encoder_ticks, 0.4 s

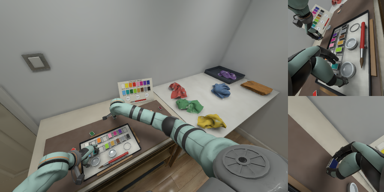R joints 52 25 -42 73 45 -79 69, 618 -119 62, 2 1 -100, 100 -1 2, 26, tips 13 21 104, 17 59 105, 3 60 105. L joints 33 35 -47 116 56 -80 43, 410 50 63, 1 -2 -100, -71 71 -2, 49, tips 12 -8 104, 18 -69 106, 4 -70 106. Torso joints 286. Base. Camera 114 -43 627, 67 -41 -62, -49 -87 4
2638,2330,1574,2880,2555,1153,2836,26,13,21,104,17,59,105,3,60,105,2426,2442,1517,3367,2687,1132,2541,49,12,-8,104,18,-69,106,4,-70,106,286,0,0,2048

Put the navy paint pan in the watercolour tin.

2481,2439,1605,3183,2551,1086,2934,11,14,33,101,18,51,103,3,54,104,2487,2521,1579,3266,2835,1195,2400,49,12,-9,104,18,-70,106,4,-70,106,286,0,0,2048
